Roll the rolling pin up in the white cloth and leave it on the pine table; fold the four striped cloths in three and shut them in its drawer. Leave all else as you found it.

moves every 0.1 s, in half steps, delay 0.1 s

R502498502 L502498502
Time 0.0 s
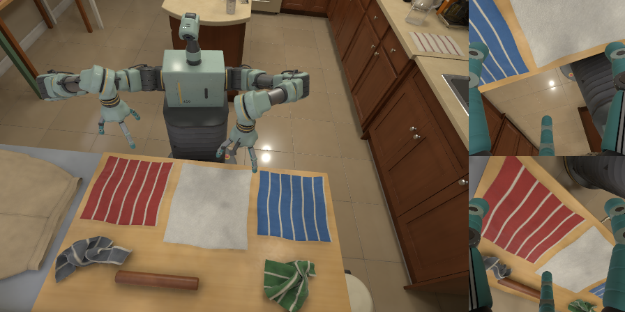C555 R409688407500600500600500509142t500418647i571541647m429541647e350659432 L521685385500600500400500491142t500582647i571459647m429459647e568643435

B502503505
B506510517
B512521534
B518531551
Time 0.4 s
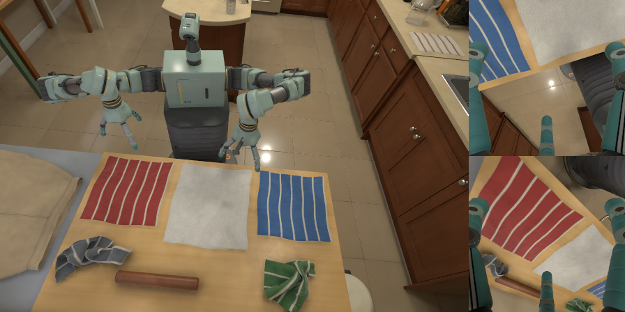C555 R413689405501600500599499512142t500418647i571541647m429541647e353659429 L525684385501600500401501488142t500582647i571459647m429459647e570643435

B522539564
B525543571
B525545573
B524543570
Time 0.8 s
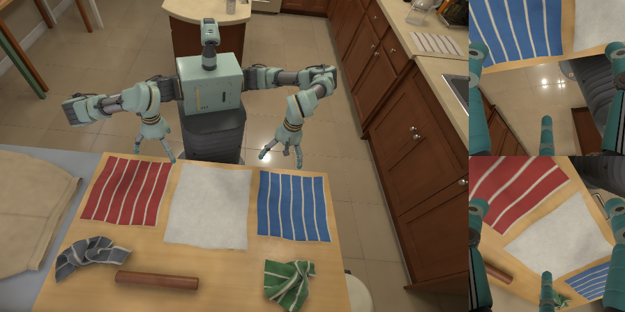C555 R456689388500600500595500532142t500418647i571541647m429541647e393659398 L570686391500600501405500468142t500582647i571459647m429459647e603643451

B521538563
B517529550
B511520534
L490496501 B505509516
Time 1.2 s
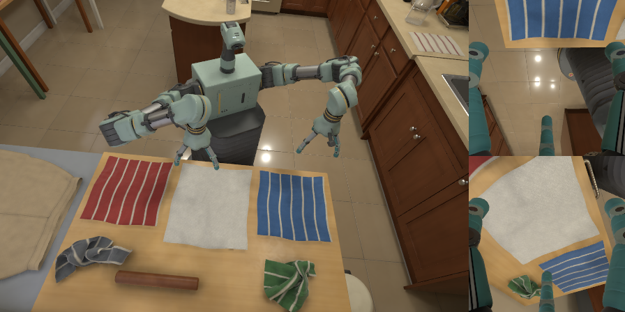C555 R487688382499600500589501546142t500418647i571541647m429541647e422659383 L599685402499600500411499455142t500582647i571459647m429459647e623643466

hold
hold
hold
hold
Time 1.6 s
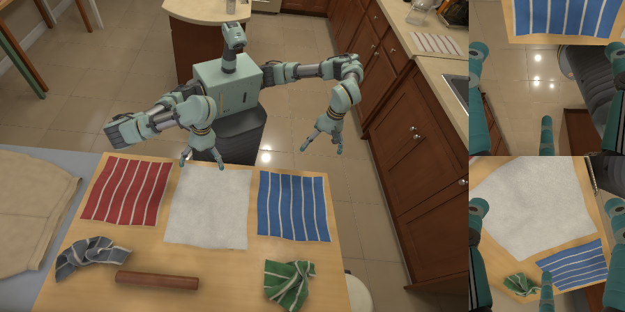C555 R486688382500600500589500546142t500418647i571541647m429541647e423659382 L597685403500600500411500454142t500582647i571459647m429459647e623643467

hold
hold
hold
hold
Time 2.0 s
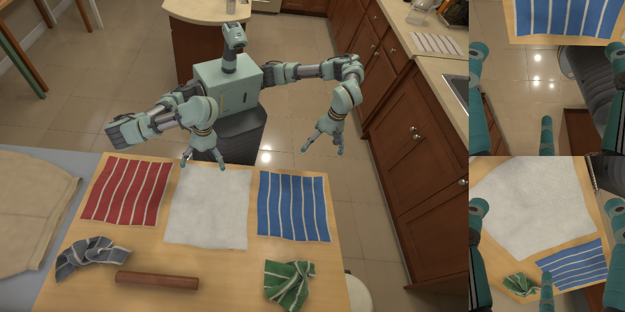C555 R487688382500600500589500546142t500418647i571541647m429541647e423659382 L599685403500600500411500454142t500582647i571459647m429459647e623643467

hold
hold
hold
hold
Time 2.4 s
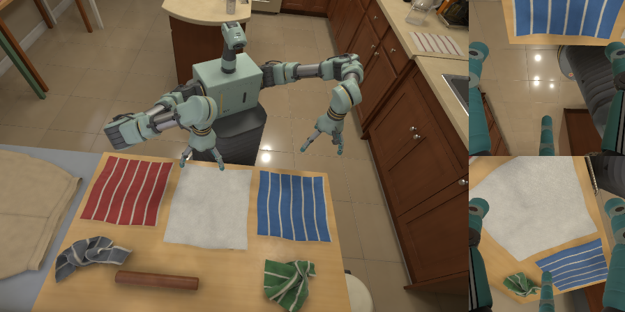C555 R487688382500600500589500546142t500418647i571541647m429541647e423659382 L599685403500600500411500454142t500582647i571459647m429459647e623643467

R492498485498494500500t500507500i494496500m506496500
R480498466498488502500t500512500i490494500m510494500
R465502436496478502500t500511500i490494500m510494500
R453506414494470503500t500509499i491495499m509495499
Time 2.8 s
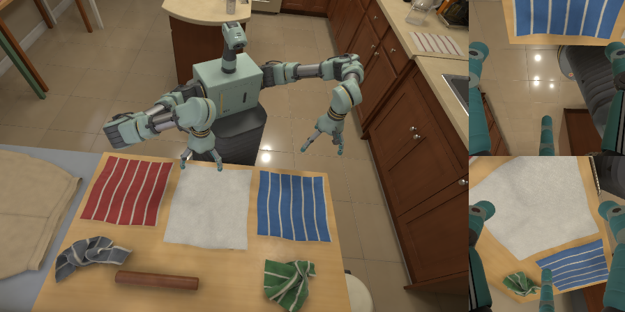C555 R485688379500600500587500549129t500427647i563536647m437536647e422659383 L599685403500600500411500454142t500582647i571459647m429459647e623643467

R447510399492466503500t500506500i491495500m509495500
R445514395491462505500t500505500i490495500m510495500
R445518395491462505500t500506500i490494500m510494500
R449522396491462505500t500507500i496498500m504498500
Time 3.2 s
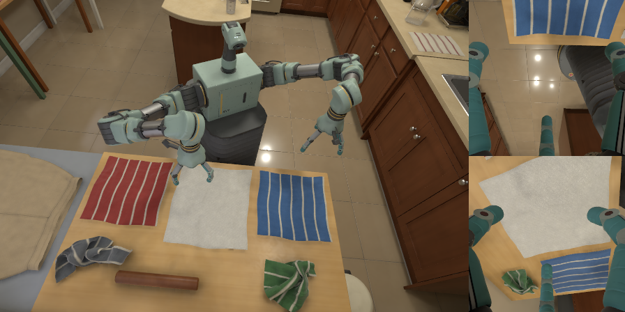C555 R477691361498600496575504566104t500436647i551529647m449529647e416658386 L599685403500600500411500454142t500582647i571459647m429459647e623643467

R451526396491462505500t500508500i496498500m504498500
R453530398491462505500t500508500i497498500m503498500
R455532398491462505500t500499500i494497500m506497500
R457536401492462503500t500508500i483490498m517490498
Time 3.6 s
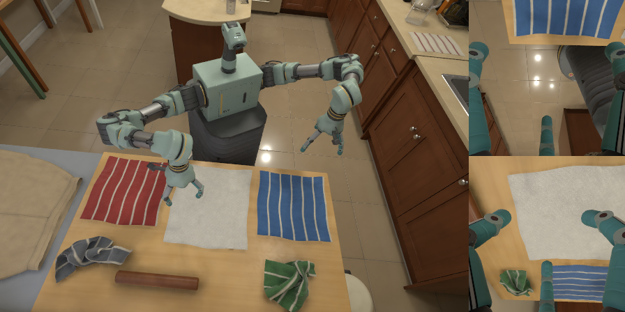C555 R469696344497600492560508580092t500444647i546527647m454527647e415660386 L599685403500600500411500454142t500582647i571459647m429459647e623643467

R459538401492462503500t500502500i500500499m500500499
R461538403491462505500t500508500i495497500m505497500
R465540403491462505500t500499500i508505501m492505501
R466540406489462505500
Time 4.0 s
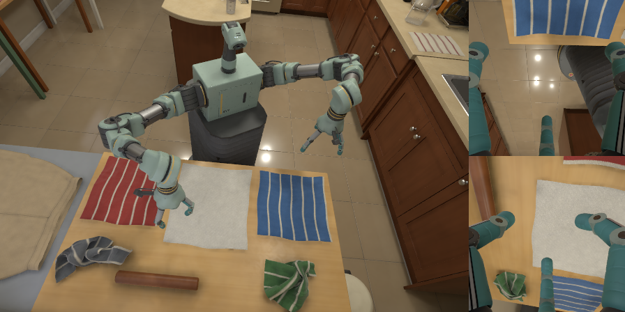C555 R463702328498599487542512590080t500449647i540523647m460523647e417663384 L599685403500600500411500454142t500582647i571459647m429459647e623643467

R468544406489464505500
R470546408489466505500
R472550410489470505500
R476556411489474505500
